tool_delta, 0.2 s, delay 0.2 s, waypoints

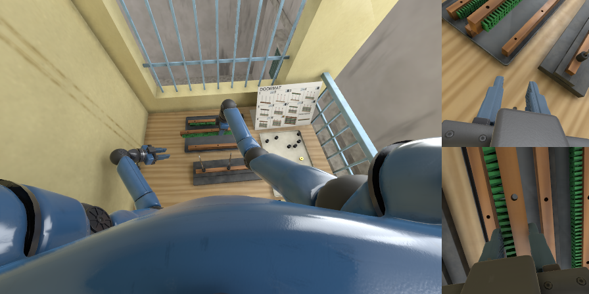R -4 794 508, -19 98 -2, -9 0 100, 37. L -311 758 335, 59 70 39, 55 0 -83, 35. Base. Camera 918, 0 90 44, 100 0 0

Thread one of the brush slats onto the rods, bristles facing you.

R575496433500501500463 L500499501 B500500500
